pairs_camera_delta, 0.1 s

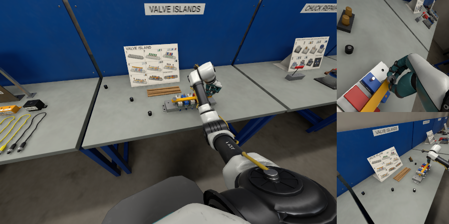R 276 -126 759, -2 66 75, 88 -35 33, 12, tips 8 33 123, 25 58 125, 3 62 125, -10 40 58, -22 41 52. Base. Head -23 46. Camera 571, 2 -67 -75

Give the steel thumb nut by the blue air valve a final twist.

position x=+2 y=+1 z=-2 rotation rx=-0.9 ry=+10.2 rz=+10.7 grip=-12 thumb thumb_x=+13 thumb_y=+35 thumb_z=-16 index index_x=-4 index_y=-15 index_z=-7 middle middle_x=+2 middle_y=-20 middle_z=-10 ring ring_x=-1 ring_y=+0 ring_z=+0 little little_x=+0 little_y=+0 little_z=-1 | base forward=+0 left=+0 turn_left=+0.0
